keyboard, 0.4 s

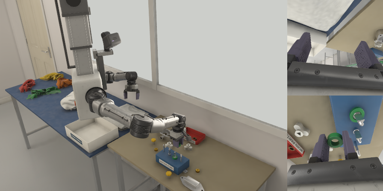R 155 1040 1389, 1 100 0, -73 1 -69, 31. L -154 984 1947, -5 94 -34, 92 -9 -39, 94. Base. Camera 1173, -3 45 89, 100 6 0

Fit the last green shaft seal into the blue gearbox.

R> a47 r1 s15 x11
